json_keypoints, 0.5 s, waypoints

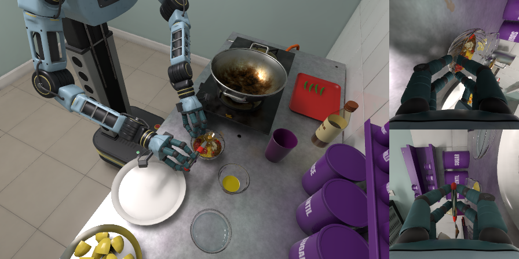R 605 -373 99, 100 -9 0, 0 2 -100, 4, tips 19 -10 131, 19 10 130, -19 11 130, -19 -10 131. L 568 -223 49, 57 -45 -69, 62 -31 72, 1, tips 19 7 131, 19 -10 131, -19 -8 130, -19 10 131. Camera 725 -671 668, -22 58 -79, 90 43 6
{"right": {"points": [485.6, -362.7, 99.5, 605.1, -373.6, 111.4, 605.1, -373.2, 87.4], "thumb": [18.6, -10.4, 130.6], "index": [18.6, 9.8, 130.5], "middle": [-18.6, 10.9, 130.3], "ring": [-18.6, -10.0, 130.9]}, "left": {"points": [499.5, -169.1, 131.0, 574.7, -226.3, 56.2, 561.7, -219.8, 41.2], "thumb": [18.5, 7.2, 130.8], "index": [18.6, -9.8, 130.8], "middle": [-18.6, -7.5, 130.4], "ring": [-18.6, 9.9, 130.8]}}

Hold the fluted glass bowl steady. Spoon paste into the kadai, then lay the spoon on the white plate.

{"right": {"points": [485.5, -362.5, 99.6, 605.0, -373.4, 109.6, 605.0, -373.1, 89.6], "thumb": [18.6, 6.5, 122.8], "index": [19.6, -17.2, 114.5], "middle": [-17.6, -18.2, 112.2], "ring": [-17.6, 16.0, 115.9]}, "left": {"points": [499.2, -169.0, 131.2, 574.3, -226.2, 56.5, 562.0, -219.9, 42.0], "thumb": [18.7, -1.0, 126.7], "index": [17.6, 3.8, 124.9], "middle": [-18.6, 6.5, 123.4], "ring": [-18.6, -6.0, 122.9]}}
